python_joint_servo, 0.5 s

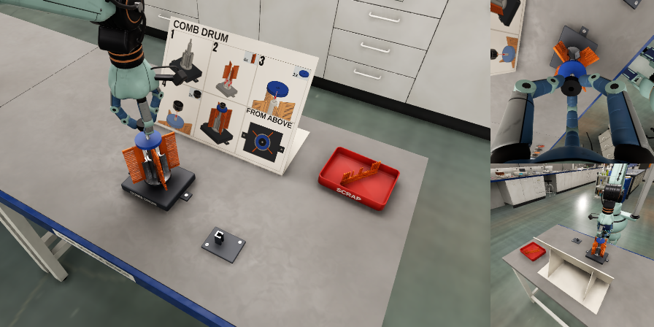R joints -19 26 88 -3 58 -165, 500 175 202, 0 0 -100, -100 -9 0, 25, tips 0 -21 145, 17 10 145, -18 10 146. Torso joints 284. Base. Camera 163 -342 704, 55 41 -73, 60 -80 1
arm.servo_j([-0.336, 0.458, 1.542, -0.048, 1.019, -2.876])
arm.gripper.move(0.025)
arm.move_thumb(0.000, -0.021, 0.145)
arm.move_index(0.017, 0.010, 0.145)
arm.move_middle(-0.018, 0.010, 0.146)
torso.move(0.284)
base.move(0.000, 0.000, 0.000)

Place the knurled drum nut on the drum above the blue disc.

arm.servo_j([-0.336, 0.464, 1.563, -0.052, 0.991, -2.873])
arm.gripper.move(0.010)
arm.move_thumb(0.000, -0.011, 0.141)
arm.move_index(0.003, 0.002, 0.138)
arm.move_middle(-0.003, 0.001, 0.138)
